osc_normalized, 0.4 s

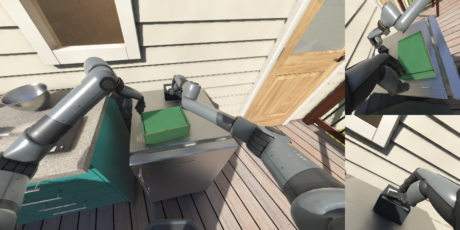R 805 -24 124, 52 28 -81, 83 9 56, 0, tips 16 39 123, 24 51 125, 6 54 124, -13 54 120. L 542 162 158, -10 14 -98, -61 77 17, 26, tips 17 -26 124, 25 -68 124, 6 -68 124, -15 -69 121. Base. Head -1 45. Camera 132 -2 541, 71 -1 -70, -2 -100 0

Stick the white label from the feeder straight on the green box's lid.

[0.014, 0.015, 0.325, 0.039, -0.323, 0.001, 1.00, 0.000, 0.000, 0.000, 0.000, 0.000, 0.000, 0.000, 0.000, 0.000, 0.000, 0.000, 0.000, -0.003, -0.003, 0.001, 0.000, 0.000, 0.000, 0.46, 0.000, 0.000, 0.000, 0.000, 0.000, 0.000, 0.000, 0.000, 0.000, 0.000, 0.000, 0.000, 0.000, 0.000, 0.000, 0.000, 0.000]
